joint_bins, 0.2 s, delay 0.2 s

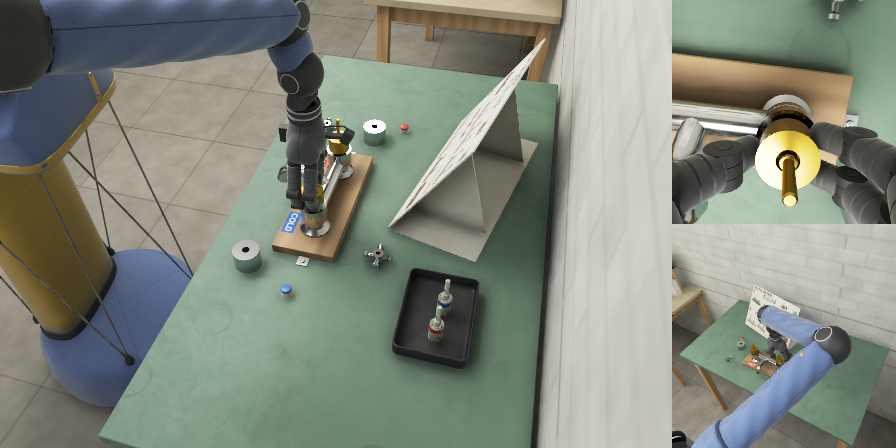R joints 118 33 -122 109 -67 16 -105, 741 -171 117, 1 0 -100, -4 -100 0, 32, tips 0 -27 176, 15 28 177, -15 27 177. Torso joints 649. Base. Camera 977 -978 894, -16 68 -72, 98 20 -3

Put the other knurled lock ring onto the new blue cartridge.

127 129 129 128 128 127 197 29 128 128 128 128 128 128 128 128 128 127 128 128 128
